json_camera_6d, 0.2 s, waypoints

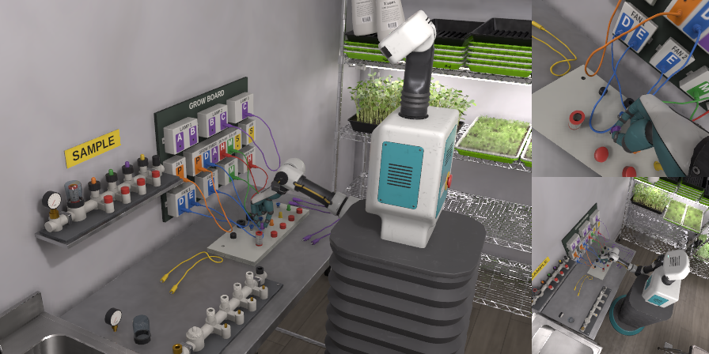R -12 159 1929, 2 96 29, -92 -10 38, 0, tips 15 36 124, 16 58 125, 7 45 63, -10 42 56, -22 42 51. Base. Camera 975, 0 -92 -40
{"arm": {"position": [-0.012, 0.159, 1.929], "rotation": [-0.389, 0.271, -0.880, -0.921, -0.095, 0.378], "gripper": 0.000, "thumb": [0.015, 0.036, 0.124], "index": [0.016, 0.058, 0.125], "middle": [0.007, 0.045, 0.063], "ring": [-0.010, 0.042, 0.056], "little": [-0.022, 0.042, 0.051]}, "base": [0.000, 0.000, 0.000]}

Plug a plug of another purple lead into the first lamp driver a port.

{"arm": {"position": [-0.012, 0.159, 1.928], "rotation": [-0.389, 0.271, -0.881, -0.921, -0.095, 0.377], "gripper": 0.000, "thumb": [0.016, 0.045, 0.121], "index": [0.017, 0.051, 0.123], "middle": [0.007, 0.045, 0.063], "ring": [-0.011, 0.043, 0.056], "little": [-0.021, 0.041, 0.051]}, "base": [0.000, 0.000, 0.000]}
